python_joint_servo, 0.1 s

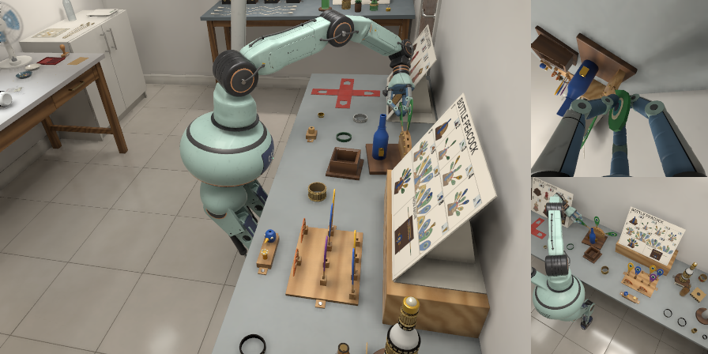R joints -39 68 49 -43 93 45, 521 239 889, 7 -77 -64, 99 11 -3, 0, tips 0 -9 146, 5 4 145, -5 4 145. Torso joints 286. Base. Camera 400 -1211 1650, -23 77 -59, 97 23 -8
arm.servo_j([-0.680, 1.182, 0.857, -0.758, 1.617, 0.793])
arm.gripper.move(0.000)
arm.move_thumb(0.000, -0.009, 0.146)
arm.move_index(0.005, 0.004, 0.145)
arm.move_middle(-0.005, 0.004, 0.145)
torso.move(0.286)
base.move(0.000, 0.000, 0.000)

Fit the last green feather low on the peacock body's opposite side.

arm.servo_j([-0.666, 1.170, 0.900, -0.764, 1.587, 0.803])
arm.gripper.move(0.018)
arm.move_thumb(0.000, 0.011, 0.133)
arm.move_index(-0.017, -0.010, 0.126)
arm.move_middle(0.017, -0.010, 0.126)
